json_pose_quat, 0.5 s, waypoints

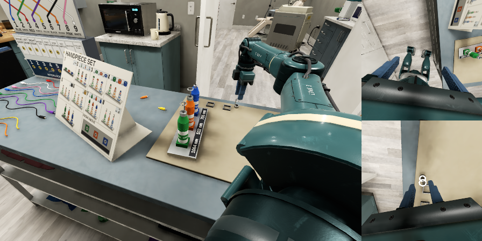R 354 -739 78, 0 0 -100, -69 73 0, 34. L 352 7 401, 0 0 -100, 0 -100 0, 110. Base. Head -47 38. Camera 88 -63 456, 54 -58 -62, -73 -68 0
{"right": {"position": [0.354, -0.739, 0.078], "rotation": [0.001, -0.369, 0.929, 0.001], "gripper": 0.034}, "left": {"position": [0.352, 0.007, 0.401], "rotation": [0.000, 1.000, 0.000, 0.000], "gripper": 0.110}, "base": [0.000, 0.000, 0.000], "head": [-0.819, 0.664]}

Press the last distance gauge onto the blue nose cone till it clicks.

{"right": {"position": [0.352, -0.737, 0.052], "rotation": [0.001, -0.369, 0.929, 0.000]}}
